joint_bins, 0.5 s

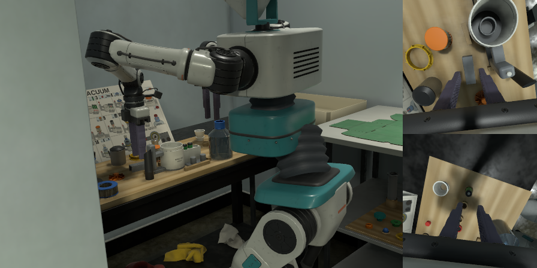R joints 108 50 -108 112 -81 81 -28, 424 -218 137, 0 0 -100, -100 4 0, 33. L joints 106 30 -120 96 102 -67 -50, 474 144 77, 0 0 -100, -93 35 0, 42. Torso joints 295. Base. Camera -576 1147 512, 59 -76 -25, -80 -60 -6

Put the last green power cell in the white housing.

124 138 121 125 121 122 116 66 128 128 128 128 128 128 128 84 128 128 128 128
